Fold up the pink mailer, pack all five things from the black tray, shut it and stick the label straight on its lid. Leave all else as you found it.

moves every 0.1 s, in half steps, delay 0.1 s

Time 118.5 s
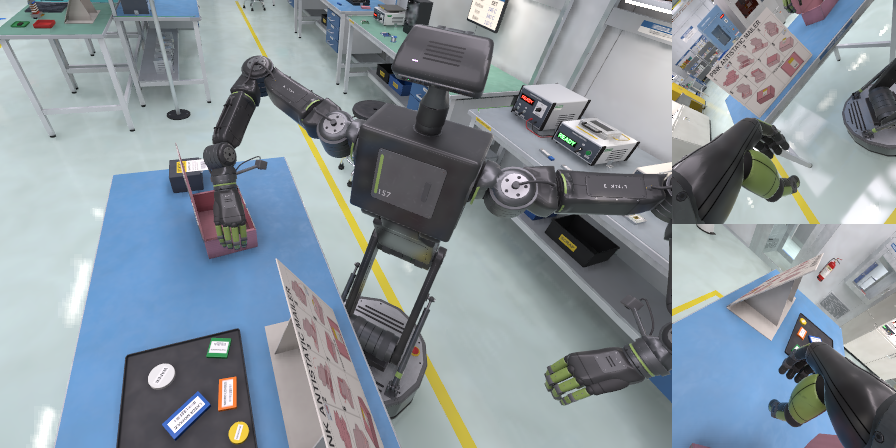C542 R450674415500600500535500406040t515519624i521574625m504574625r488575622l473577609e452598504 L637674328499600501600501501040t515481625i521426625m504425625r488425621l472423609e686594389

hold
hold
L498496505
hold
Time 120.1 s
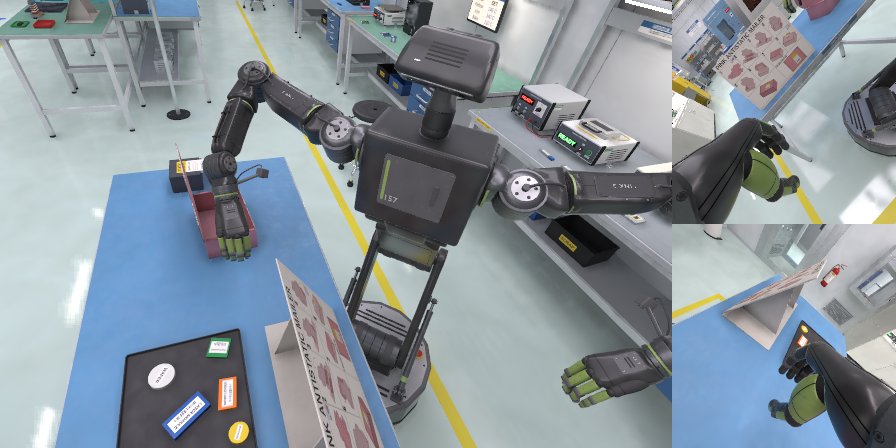C542 R451674411500600499537499407040t515519624i521574625m504574625r488575622l473577609e452598502 L640674328499600500600501503040t515481625i521426625m504425625r488425621l472423609e687594389

E379488
E404490
E438493
hold
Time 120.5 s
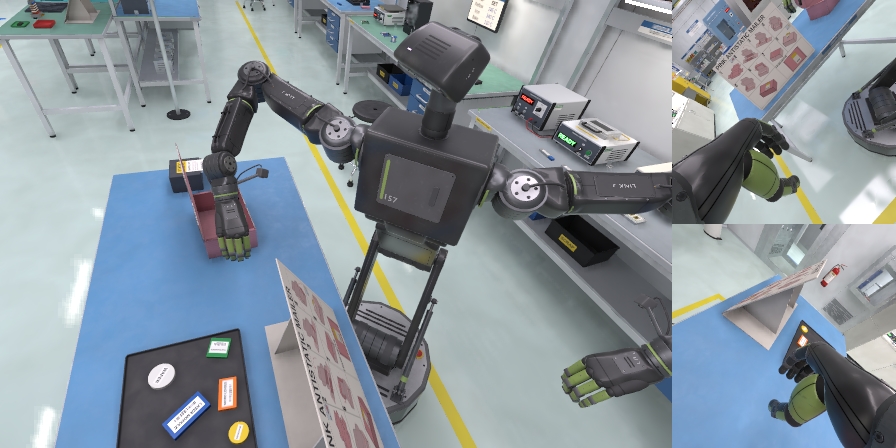C542 R451674412500600499537499407040t515519624i521574625m504574625r488575622l473577609e452598502 L640674328499600500600501503040t515481625i521426625m504425625r488425621l472423609e687594389

hold
hold
hold
hold
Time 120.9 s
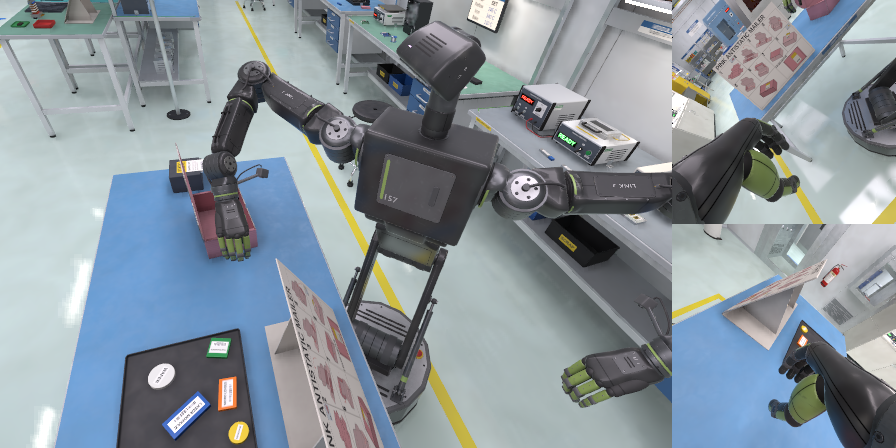C542 R451674412500600499537499407040t515519624i521574625m504574625r488575622l473577609e452598502 L640674328499600500600501503040t515481625i521426625m504425625r488425621l472423609e687594389

hold
R488508474500502500500t500496500i500504500m500504500r500504500l500504500
R474516446500506500500t500484500i500516500m500516500r500515500l500513500
R461522423502508500500t500483500i500518500m500517500r500516500l500514499
R453522408502512500500i500513500r500513500
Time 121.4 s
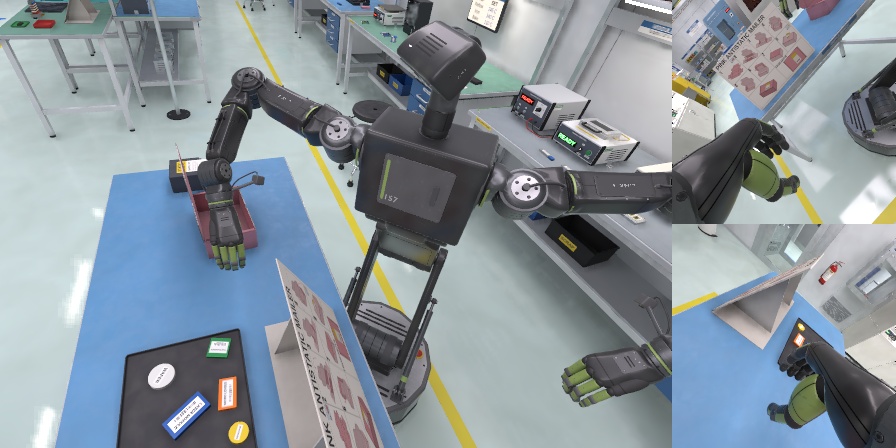C542 R446677402500600500533500406065t515507624i521587625m504587625r488587622l472589609e445604493 L640674328499600500600501503040t515481625i521426625m504425625r488425621l472423609e687594389

R450522401500514500500l500505498
R451518399500516500500
R450512401500518500500
R450508401500520502500
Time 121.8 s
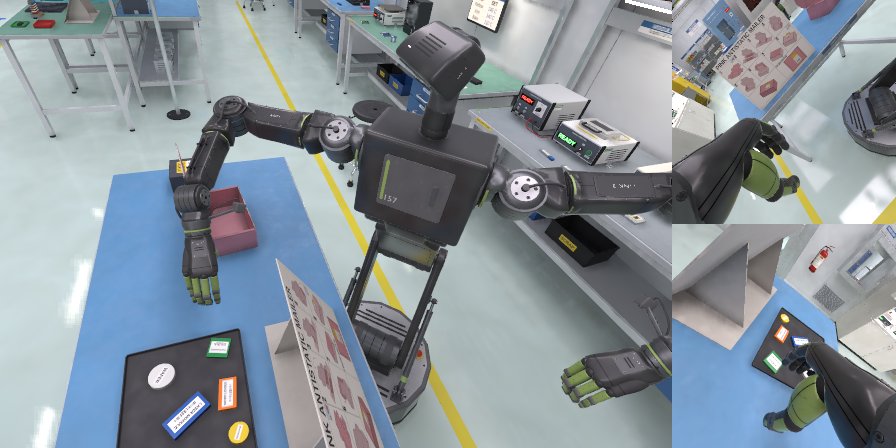C542 R435682380501600500522500402075t515501624i521592625m504592625r488593622l473592608e437618476 L640674328499600500600501503040t515481625i521426625m504425625r488425621l472423609e687594389

R448506401500520502500
R446504400500522502500e489534409
R446502400499522504500
R448506403499522504500
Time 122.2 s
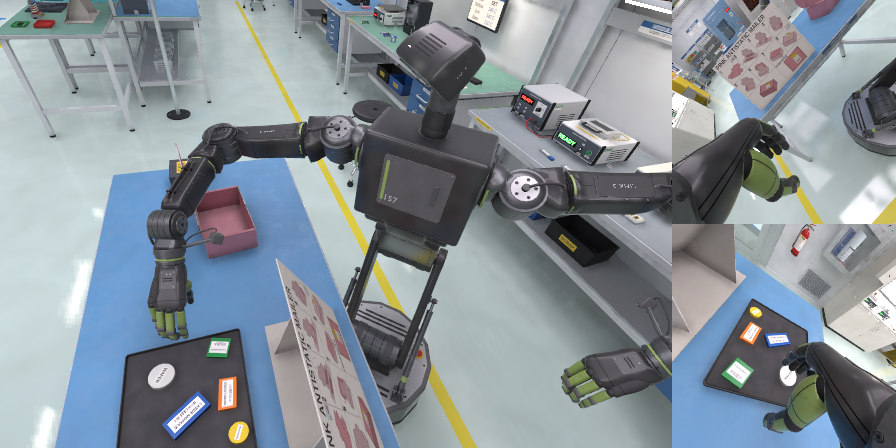C542 R424683358501600501506501400075t515501624i521592625m504592625r488593622l473591608e434626455 L640674328499600500600501503040t515481625i521426625m504425625r488425621l472423609e687594389

R450522410498522501500
R456538421498518501500
R473548452499512504500
R488548481
